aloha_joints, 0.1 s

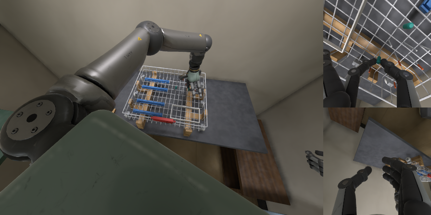R joints 109 98 -111 107 -54 18 -43, 494 -451 266, 46 45 -77, -81 57 -16, 25, tips 0 -22 145, 23 20 147, 0 21 146, -23 20 147. L joints 94 13 -118 53 -69 25 5, 658 147 158, -6 -8 -99, 62 78 -10, 6, tips 0 16 145, 23 -102 129, 0 -8 147, -23 -103 129. Torso joints 851. Base. Camera 113 34 733, 45 29 -85, 54 -84 0
[1.640, 0.223, -2.056, 0.929, -1.207, 0.431, 0.087, 0.05, 0.000, 0.016, 0.145, 0.023, -0.102, 0.129, 0.000, -0.008, 0.147, -0.023, -0.103, 0.129, 1.899, 1.703, -1.937, 1.874, -0.944, 0.323, -0.756, 0.20, 0.000, -0.022, 0.145, 0.023, 0.020, 0.147, 0.000, 0.021, 0.146, -0.023, 0.020, 0.147, 0.851, 0.000, 0.000, 0.000]

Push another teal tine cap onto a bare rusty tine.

[1.640, 0.224, -2.055, 0.931, -1.207, 0.430, 0.088, 0.00, 0.000, -0.019, 0.123, 0.023, -0.096, 0.134, 0.000, 0.035, 0.110, -0.023, -0.097, 0.134, 1.900, 1.704, -1.936, 1.875, -0.944, 0.322, -0.756, 0.20, 0.000, -0.022, 0.145, 0.023, 0.021, 0.146, 0.000, 0.020, 0.146, -0.023, 0.021, 0.147, 0.851, 0.000, 0.000, 0.000]
